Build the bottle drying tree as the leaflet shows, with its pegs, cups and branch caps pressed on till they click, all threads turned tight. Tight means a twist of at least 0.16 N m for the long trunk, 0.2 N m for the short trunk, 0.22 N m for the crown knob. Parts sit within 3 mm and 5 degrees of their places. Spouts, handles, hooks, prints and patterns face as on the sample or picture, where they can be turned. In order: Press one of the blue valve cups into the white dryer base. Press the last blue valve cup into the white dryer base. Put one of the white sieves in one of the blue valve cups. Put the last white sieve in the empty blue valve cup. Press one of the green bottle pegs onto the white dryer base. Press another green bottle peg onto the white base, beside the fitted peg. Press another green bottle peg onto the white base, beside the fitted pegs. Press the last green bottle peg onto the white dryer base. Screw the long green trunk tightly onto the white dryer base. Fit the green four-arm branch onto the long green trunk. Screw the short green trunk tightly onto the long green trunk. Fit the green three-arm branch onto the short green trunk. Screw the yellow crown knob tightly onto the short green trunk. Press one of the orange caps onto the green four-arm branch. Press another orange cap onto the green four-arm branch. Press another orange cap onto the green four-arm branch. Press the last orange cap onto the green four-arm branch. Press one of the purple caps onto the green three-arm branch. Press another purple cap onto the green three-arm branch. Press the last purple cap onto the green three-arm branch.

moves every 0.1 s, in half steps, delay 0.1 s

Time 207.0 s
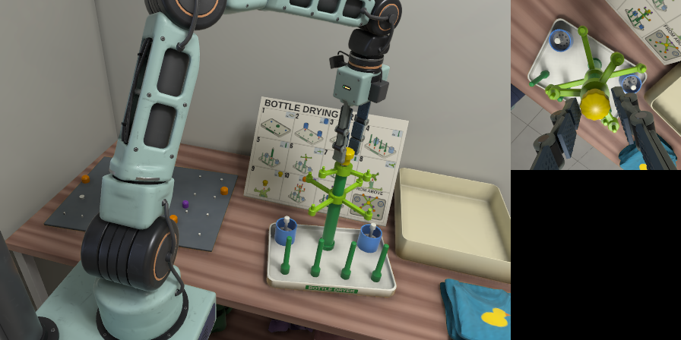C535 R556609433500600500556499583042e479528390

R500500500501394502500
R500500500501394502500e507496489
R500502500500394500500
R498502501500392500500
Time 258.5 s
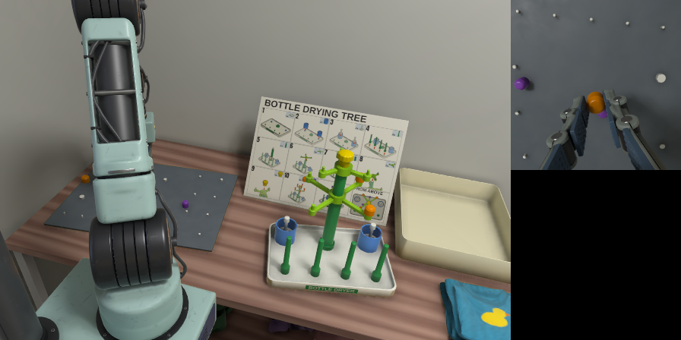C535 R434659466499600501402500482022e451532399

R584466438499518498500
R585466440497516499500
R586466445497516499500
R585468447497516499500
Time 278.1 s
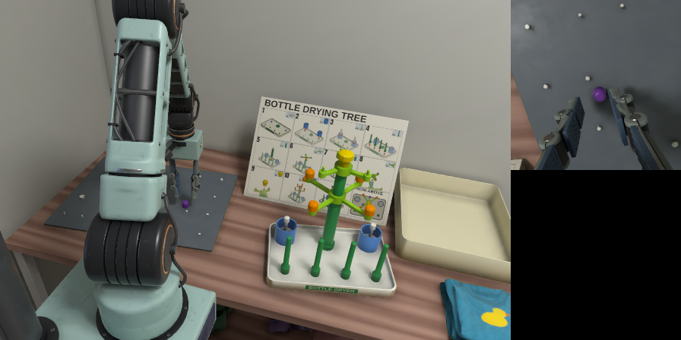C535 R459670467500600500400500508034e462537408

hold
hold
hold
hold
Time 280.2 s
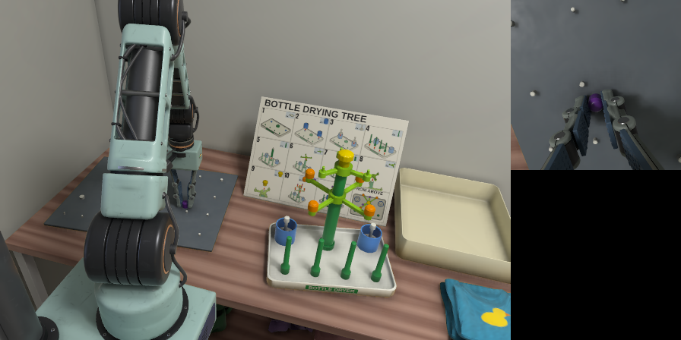C535 R459677467499600500400499508017e462540412

R500492500
R500476500
R510466497500502500500
R526464489499510498500
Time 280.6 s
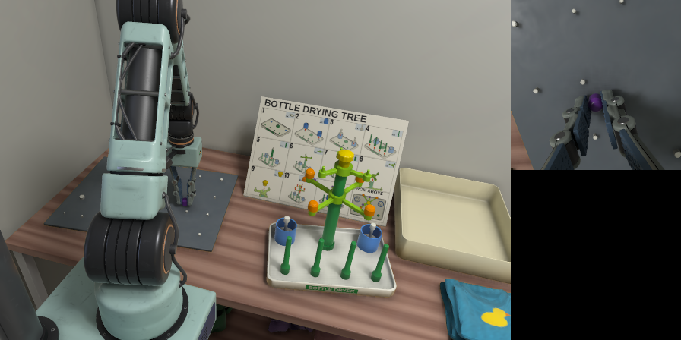C535 R460673467500600500400499509017e463538409

R545456482499516498500
R560446476500522500500
R570438473500526500500
R573436473498526501500
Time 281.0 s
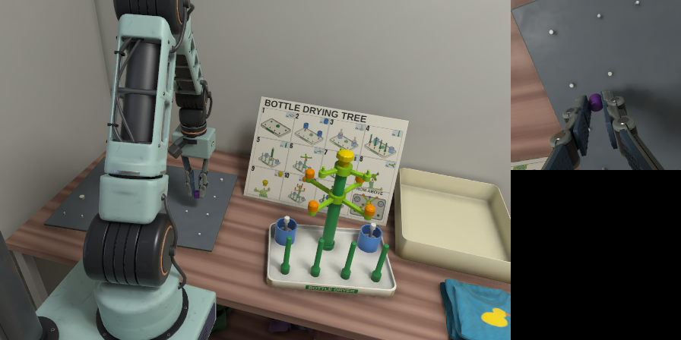C535 R472662462500600501403500524017e466531399

R574434472498528501500
R574432472499528498500
R573432471499526498500
R574434472499526498500
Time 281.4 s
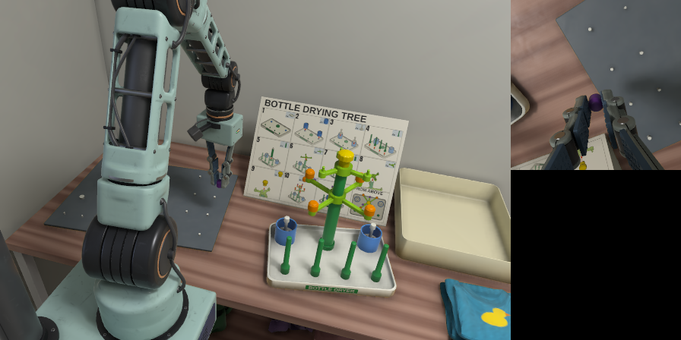C535 R489647456500600501410500543017e469525387

R577432473498528501500
R574434472498528501500
R574432472499528498500
R576432471499528498500
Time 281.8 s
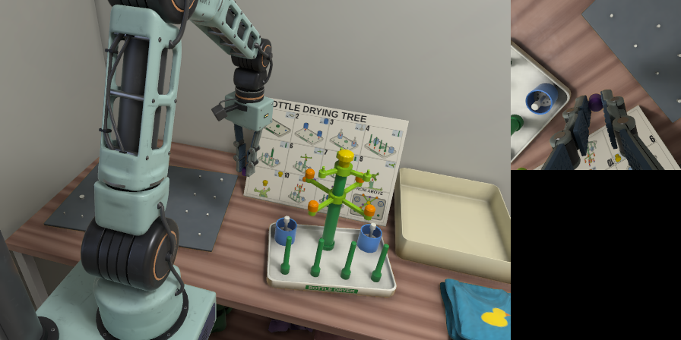C535 R506631450500600501421500562017e471522379

R575434470500526500500
R574434472500526500500
R574434472499528498500
R574434472497528499500
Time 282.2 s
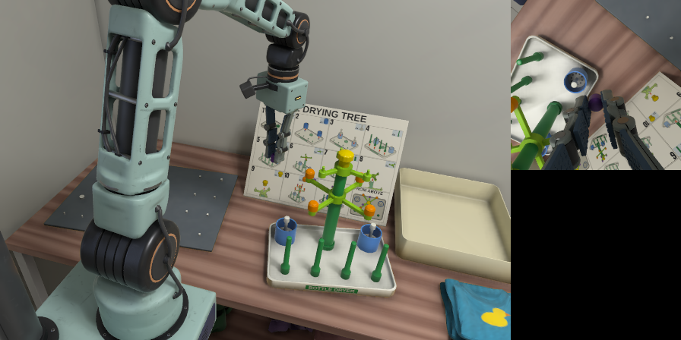C535 R522616443500600501436499577017e473521375

R574434472499526498500
R577434473499526498500
R578442470500528500500
R584454469500532500500
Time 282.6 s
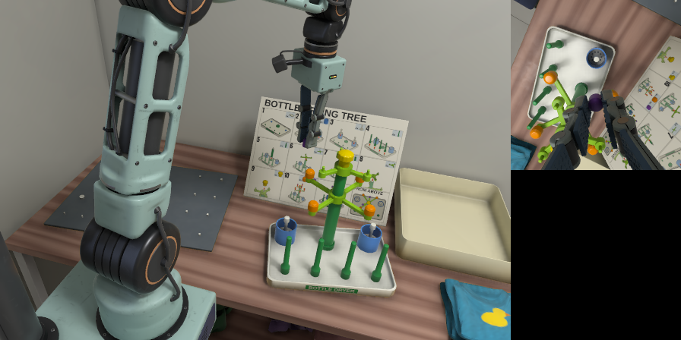C535 R539602437500600500453500588017e477522376

R589472466500532500500
R594490466499534498500
R592506467499534498500
R578518470499528498500
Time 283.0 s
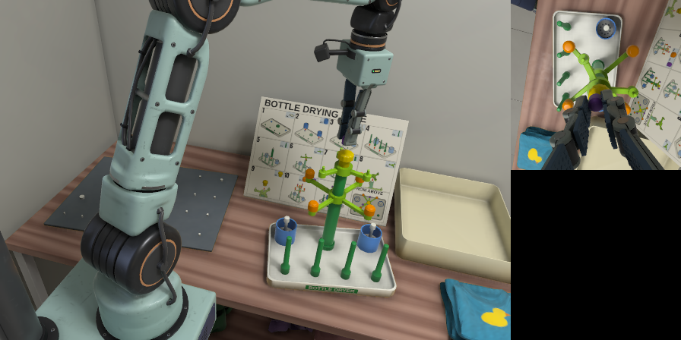C535 R559599429499600500477500597017e486526381

R558524477499520498500
R541526483501514497500
R523520491502510499500
R510510497
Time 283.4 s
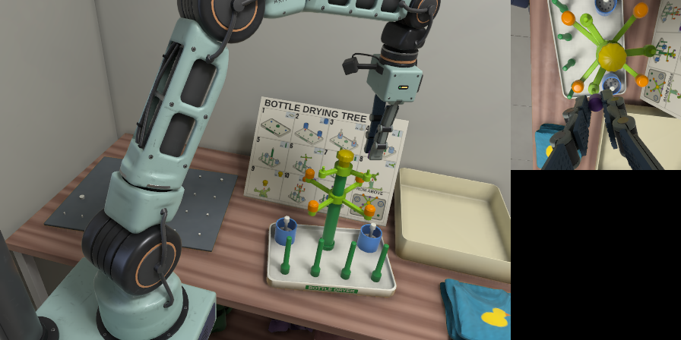C535 R569604425500600500490500599017e492529384

R502502499499500498500
hold
hold
R495518499
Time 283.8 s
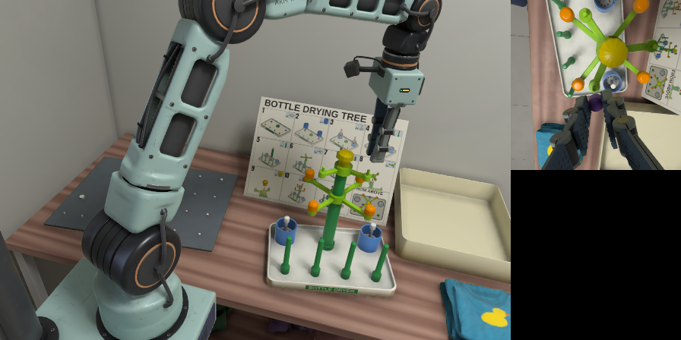C535 R569604425500600500490500599017e491529384

R489534497501500502500
R490530499
R497520499502500499500
R500516500
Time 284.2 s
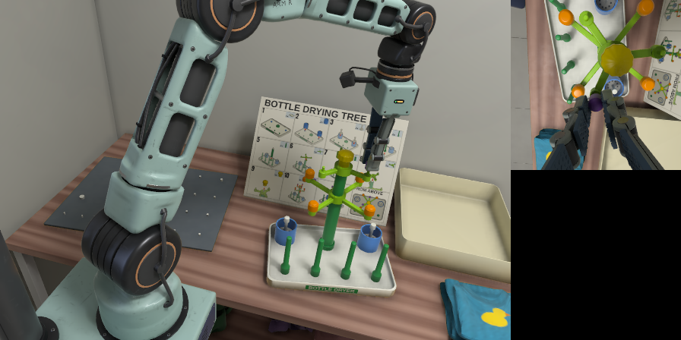C535 R567610425500600501490499599017e491529384

R500514500
R500518500
R500522500
R500524500
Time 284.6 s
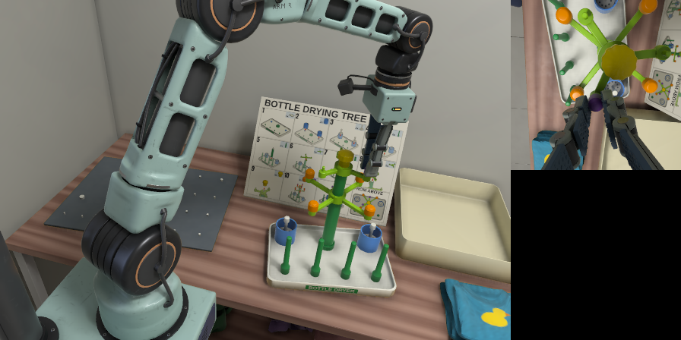C535 R568613425501600501490499599017e491529384

R500532500
R498532501
hold
hold
R498514501
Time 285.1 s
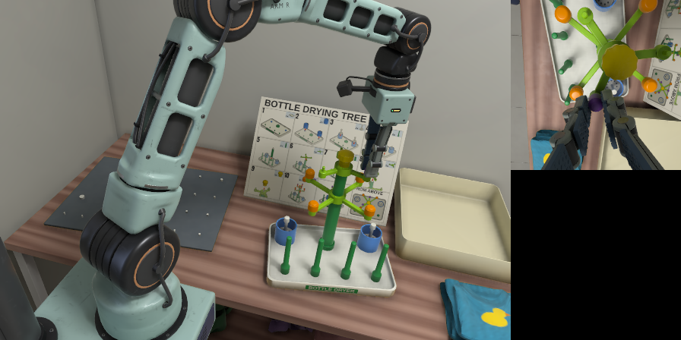C535 R568613425502600502490498599017e491529384

R500500500
R500496500
hold
hold
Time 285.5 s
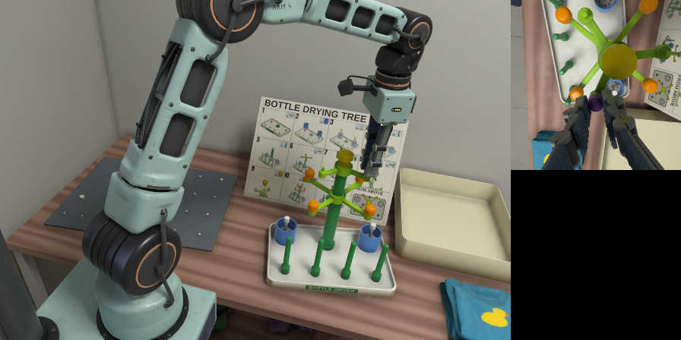C535 R568613425500600501490499599017e491529384

R500496500498500501513
hold
R500498500500500500500
hold
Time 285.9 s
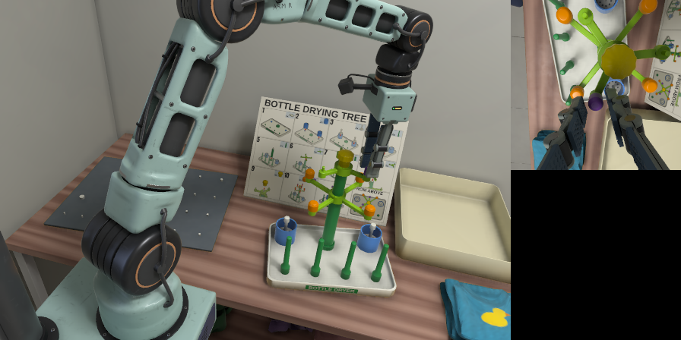C535 R568613425500600501490499599030e491529384

R499496498
R498474501
R495450503498498501500
R483438507498494501500
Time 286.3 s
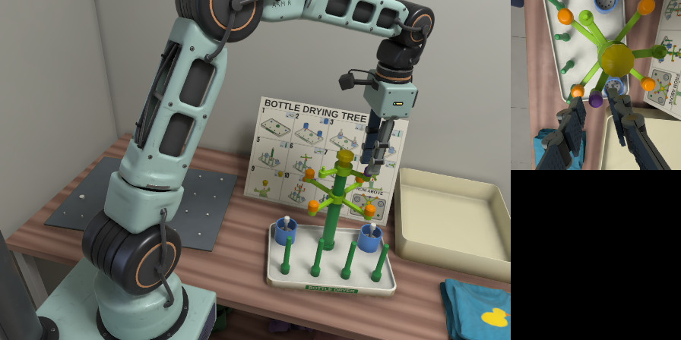C535 R567607425500600500489500599030e490528383

R467436515500488500500
R438450525500478500500
R414472535500470500500
R402492539498466501500
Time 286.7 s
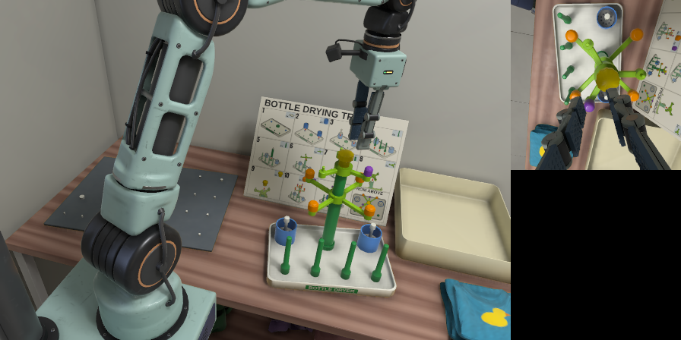C535 R554596430501600500474500597030e483525379

R401502540498464501500
R407524539501468502500
R414544535501470502500
R415554534499470503500
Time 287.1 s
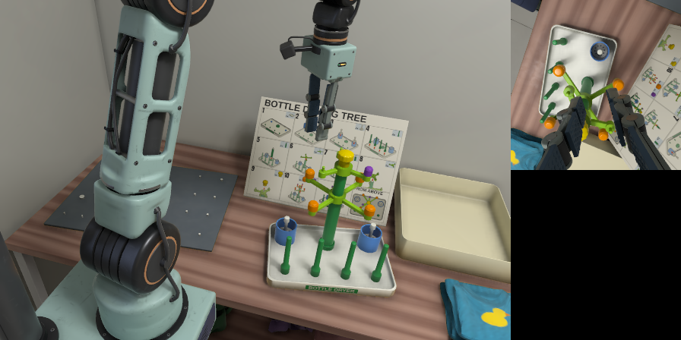C535 R534601438501600500450500587030e475521374

R414554535501470502500
R415554537501470502500
R414554535500468500500
R414554535500470500500
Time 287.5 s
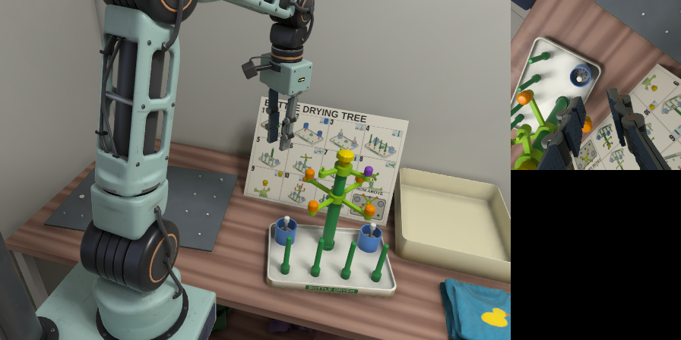C535 R515613446501600500431501573030e471521374

R414554535501470502500
R415554534501470502500
R415554534501470502500
R414554535501470502500
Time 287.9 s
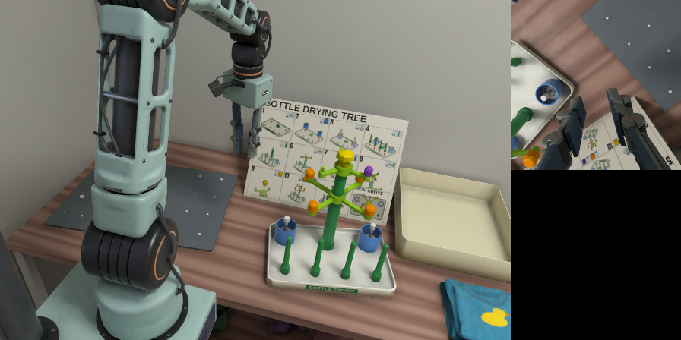C535 R496625454500600500417500555030e468522378

R415554534500470500500
R415554534500470500500
R414554535501470502500
R416554536501470502500
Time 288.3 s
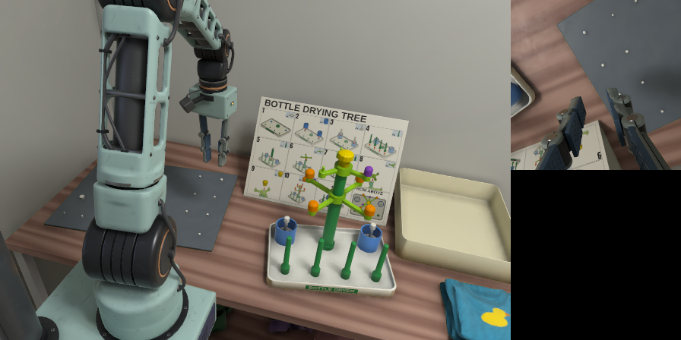C535 R477637461500600500406501535030e466525386

R414554535501468502500
R414554535501468502500
R414552535503470501500
R414554535502470499500
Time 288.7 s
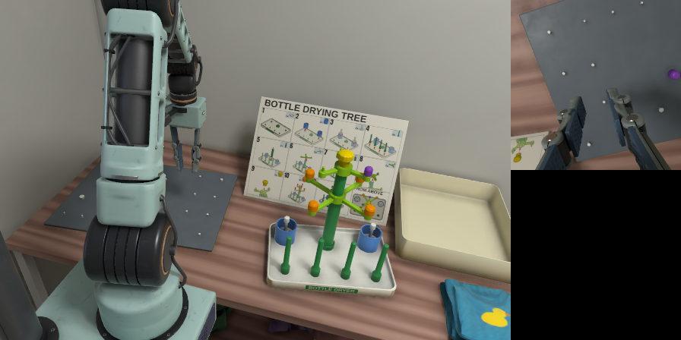C535 R457649469500600500401500511030e462530397

R417554533500470500500
R415554537501470502500
R418554534501470502500
R427550529501474502500
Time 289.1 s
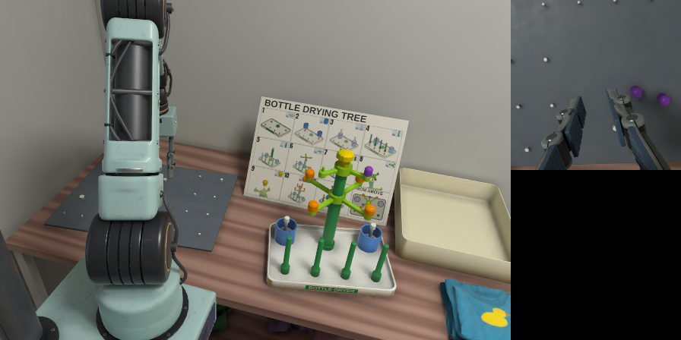C535 R439661477500600499401500488030e456539410

R438544525503478501500
R453536519503484501500
R468530512500488500500
R485518506
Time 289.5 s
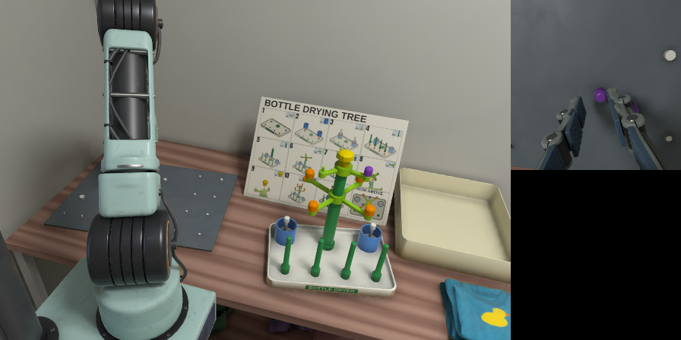C535 R428670481500600500403500475030e451546417

hold
hold
hold
R501514502501500502500
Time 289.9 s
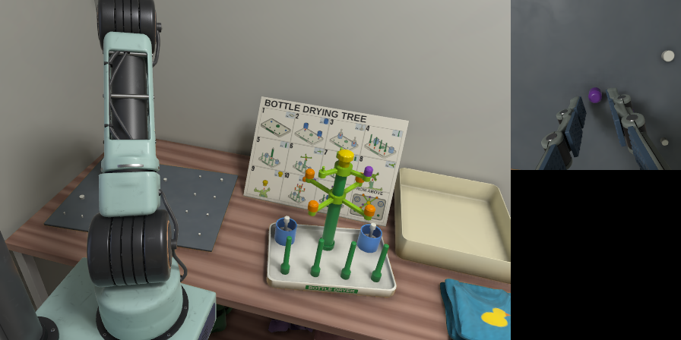C535 R427670481500600500403500474030e450546417

R503526501
R502532499
R502528499
R500516500
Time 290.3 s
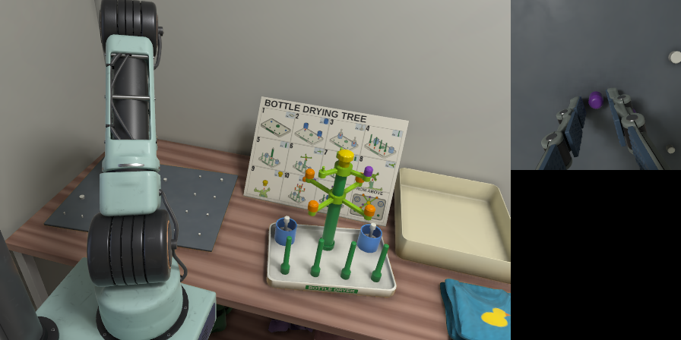C535 R428677481500600500403500474030e450549420

hold
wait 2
R500500500500500500470
hold
hold
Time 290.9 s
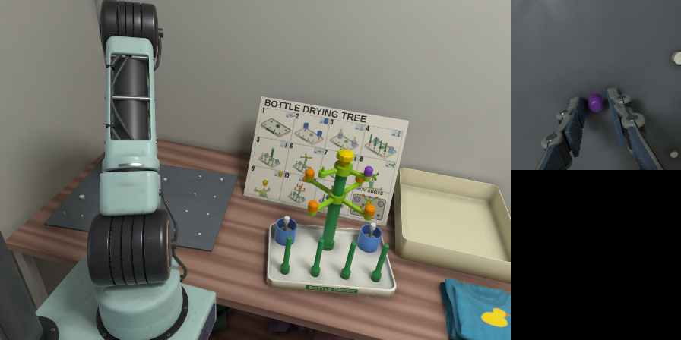C535 R428677481500600500403500474028e450549420

hold
hold
hold
R500498500
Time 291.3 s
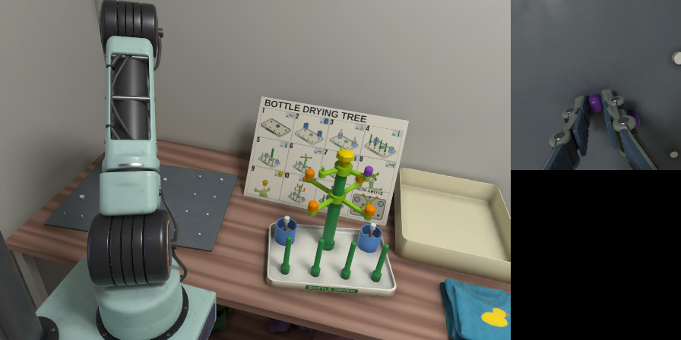C535 R428677481500600500403500474017e450549420

R500484500
R503470501
R522466494500506500500
R544468488500510500500
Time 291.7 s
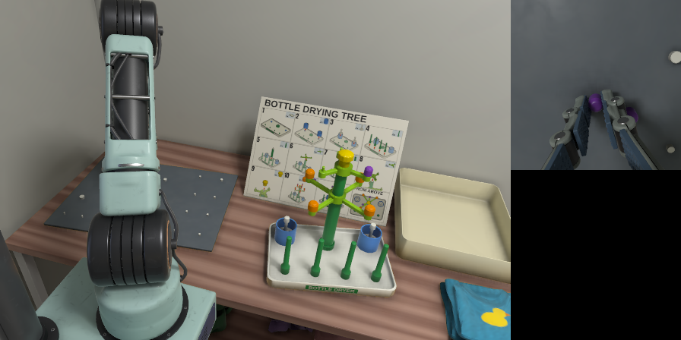C535 R428673481500600500403500475017e451546417

R567462484500514500500
R581454480500518500500
R588448476498522501500
R588448476497522499500
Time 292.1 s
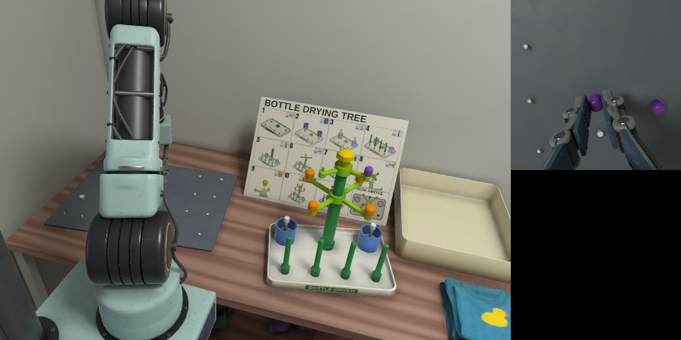C535 R444664477499600501401499487017e459538409

R591448477499522498500
R592446476499522498500
R590448475497520499500
R592448476497520499500
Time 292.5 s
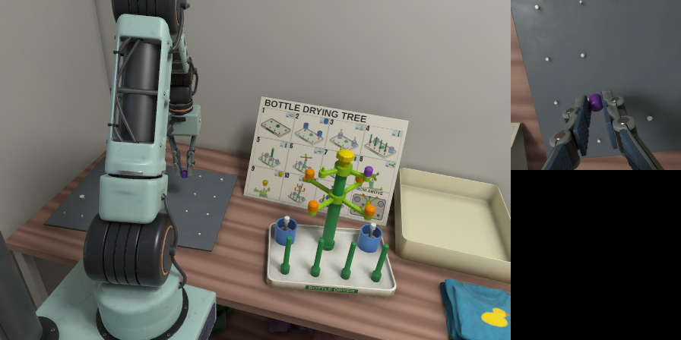C535 R464652472500600501400500504017e466531399

R592448476500522500500
R592446476500522500500
R591448477499522498500
R590448479499522498500
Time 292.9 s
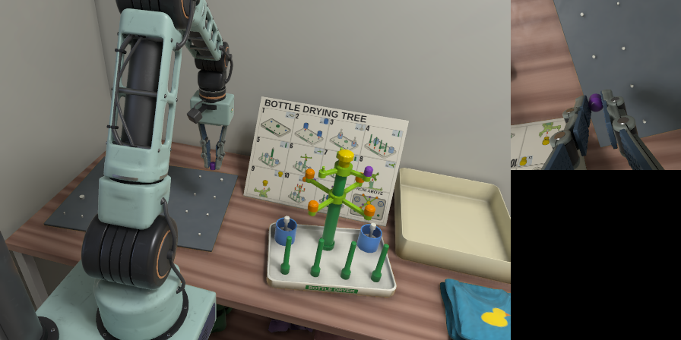C535 R484640466499600500402499520017e471527391

R592448476499520498500
R592448476500520500500
R591448477500522500500
R593446477499522498500
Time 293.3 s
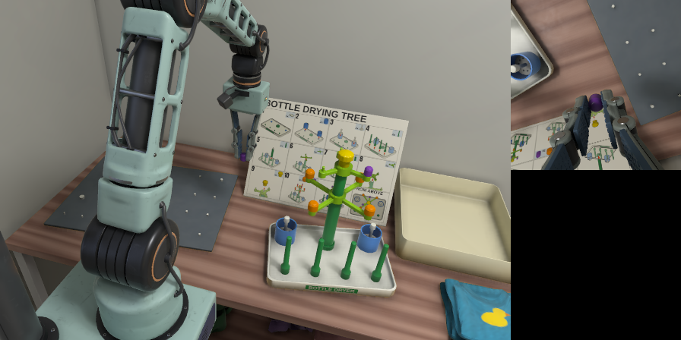C535 R505629461499600501407499536017e475525386

R591448477499520498500
R591450477499522498500
R591448477500522500500
R593448477500522500500
